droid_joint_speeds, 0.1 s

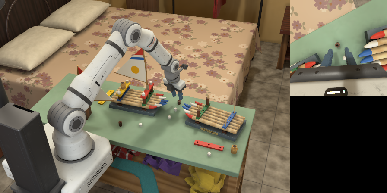R joints 15 52 90 -1 24 1, 689 -164 65, 23 -7 -97, -26 -97 0, 34. Torso joints 567. Camera -648 -779 1154, 69 42 -59, 48 -87 -6

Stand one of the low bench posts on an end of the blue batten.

[0.00, 0.06, -0.04, 0.00, -0.03, -0.01, 0.69, 0.000]
